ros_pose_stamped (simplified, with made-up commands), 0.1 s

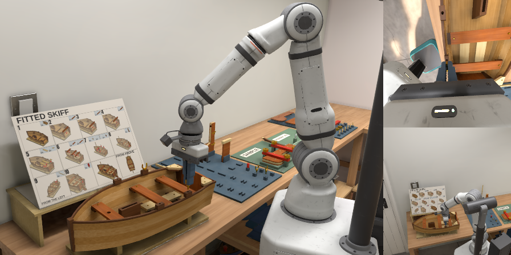R 407 127 200, 0 1 -100, 91 -41 0, 4. Camera 46 1097 698, 33 -89 -30, -93 -36 4
pose: {position: {x: 0.4074, y: 0.1265, z: 0.1999}, orientation: {x: -0.841, y: -0.541, z: -0.001, w: 0.002}}
gripper: {position: 0.0037}

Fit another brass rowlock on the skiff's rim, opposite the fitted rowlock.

pose: {position: {x: 0.4075, y: 0.1265, z: 0.1957}, orientation: {x: -0.841, y: -0.541, z: -0.001, w: 0.002}}
gripper: {position: 0.0000}
